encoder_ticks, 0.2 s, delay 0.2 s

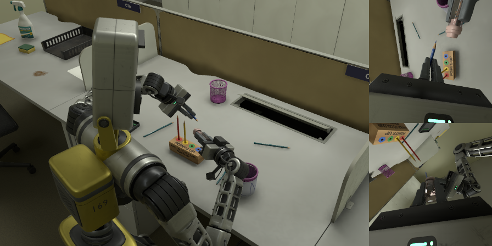R joints 13 12 -18 116 -94 62 154, 394 33 228, 16 99 -2, -90 15 40, 21. L joints 67 49 -53 133 -120 90 -32, 432 132 254, 58 -24 -78, -76 17 -62, 5. Torso joints 364. Base. Camera -295 -743 1053, 50 63 -59, 77 -64 -4
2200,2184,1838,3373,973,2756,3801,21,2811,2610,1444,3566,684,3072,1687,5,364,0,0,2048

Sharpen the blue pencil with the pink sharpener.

2135,2227,1831,3406,1014,2783,3685,12,2547,2732,1609,3539,1013,2656,1497,0,364,0,0,2048
